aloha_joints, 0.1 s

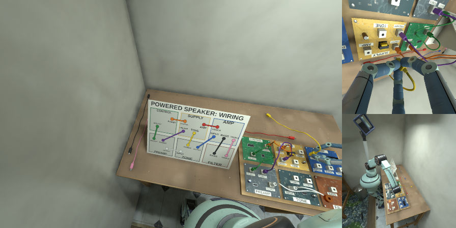R joints 60 48 89 36 72 -153, 340 -346 144, 25 58 -78, 22 75 63, 4, tips 0 -6 144, 11 5 146, -12 4 146. Torso joints 316. Base. Camera 37 223 754, 53 11 -84, 20 -98 0
[1.039, 0.836, 1.546, 0.627, 1.253, -2.676, 0.03, 0.000, -0.006, 0.144, 0.011, 0.005, 0.146, -0.012, 0.004, 0.146, 0.316, 0.000, 0.000, 0.000]

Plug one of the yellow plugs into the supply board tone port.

[1.036, 0.920, 1.491, 0.591, 1.272, -2.666, 0.03, 0.000, -0.005, 0.144, -0.013, 0.000, 0.131, 0.013, 0.000, 0.132, 0.316, 0.000, 0.000, 0.000]
